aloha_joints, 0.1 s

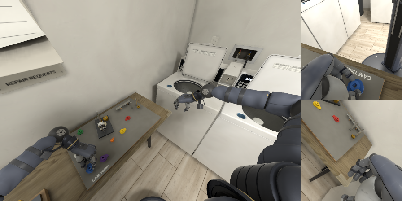R joints 103 80 -120 100 105 -36 -35, 518 -398 1014, 11 -7 -99, 73 68 3, 39, tips 15 19 125, 21 74 126, 4 74 125, -12 74 122, -28 76 110. L joints 45 44 -58 86 102 -93 -62, 399 204 917, -40 11 -91, 25 97 1, 10, tips 15 -29 125, 15 -64 126, 7 -44 66, -10 -40 59, -21 -40 53. Torso joints 790. Base. Camera 129 -30 1511, 71 -27 -65, -35 -94 0
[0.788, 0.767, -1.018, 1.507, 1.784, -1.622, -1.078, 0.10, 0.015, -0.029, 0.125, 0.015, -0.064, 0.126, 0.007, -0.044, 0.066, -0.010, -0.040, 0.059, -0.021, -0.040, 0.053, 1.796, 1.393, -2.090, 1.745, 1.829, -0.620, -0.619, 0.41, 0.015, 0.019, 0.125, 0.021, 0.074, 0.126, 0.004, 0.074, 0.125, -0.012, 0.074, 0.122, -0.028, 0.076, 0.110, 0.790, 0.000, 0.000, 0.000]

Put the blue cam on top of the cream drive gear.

[0.842, 0.754, -0.986, 1.426, 1.817, -1.536, -0.930, 0.00, 0.015, -0.039, 0.122, 0.016, -0.053, 0.123, 0.007, -0.044, 0.064, -0.010, -0.041, 0.057, -0.021, -0.041, 0.052, 1.797, 1.394, -2.089, 1.746, 1.829, -0.621, -0.619, 0.41, 0.015, 0.019, 0.125, 0.021, 0.075, 0.126, 0.004, 0.074, 0.125, -0.012, 0.074, 0.122, -0.028, 0.076, 0.110, 0.790, 0.000, 0.000, 0.000]
